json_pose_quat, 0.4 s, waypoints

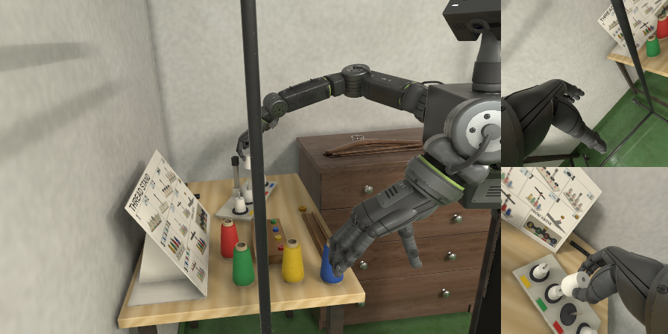R 621 -361 193, 0 0 -100, 100 5 0, 25, tips 12 19 105, 20 57 106, 5 56 105, -9 35 48, -18 35 44. L 369 421 318, 0 0 -100, -100 0 0, 81, tips 13 10 103, 18 -89 104, 3 -89 105, -11 -90 102, -24 -88 86. Base. Camera 476 829 605, 11 -93 -35, -99 -10 -6
{"right": {"position": [0.621, -0.361, 0.193], "rotation": [0.001, -0.690, -0.723, -0.002], "gripper": 0.025, "thumb": [0.012, 0.019, 0.105], "index": [0.020, 0.057, 0.106], "middle": [0.005, 0.056, 0.105], "ring": [-0.009, 0.035, 0.048], "little": [-0.018, 0.035, 0.044]}, "left": {"position": [0.369, 0.421, 0.318], "rotation": [0.002, 0.707, -0.707, 0.000], "gripper": 0.081, "thumb": [0.013, 0.010, 0.103], "index": [0.018, -0.089, 0.104], "middle": [0.003, -0.089, 0.105], "ring": [-0.011, -0.090, 0.102], "little": [-0.024, -0.088, 0.086]}, "base": [0.000, 0.000, 0.000]}

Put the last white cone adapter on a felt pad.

{"right": {"position": [0.618, -0.441, 0.181], "rotation": [0.000, -0.772, -0.635, 0.001], "gripper": 0.010, "thumb": [0.013, 0.027, 0.103], "index": [0.020, 0.053, 0.105], "middle": [0.005, 0.052, 0.104], "ring": [-0.009, 0.036, 0.048], "little": [-0.018, 0.034, 0.045]}}
